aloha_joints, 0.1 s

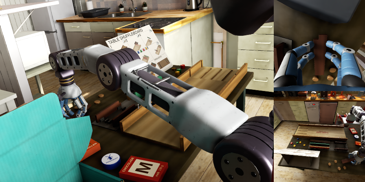R joints 14 69 31 0 81 -32, 1062 -186 29, -1 0 -100, 95 32 -1, 30, tips 18 -21 147, 18 26 146, -18 24 146, -18 -22 146. Torso joints 362. Base. Camera 216 468 543, 56 -73 -39, -82 -56 -12
[0.238, 1.209, 0.535, -0.004, 1.406, -0.558, 0.24, 0.018, -0.021, 0.147, 0.018, 0.026, 0.146, -0.018, 0.024, 0.146, -0.018, -0.022, 0.146, 0.362, 0.000, 0.000, 0.000]

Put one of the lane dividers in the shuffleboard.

[0.260, 1.061, 0.770, -0.003, 1.319, -0.548, 0.13, 0.018, -0.006, 0.142, 0.018, 0.005, 0.139, -0.018, 0.004, 0.139, -0.018, -0.004, 0.140, 0.362, 0.000, 0.000, 0.000]
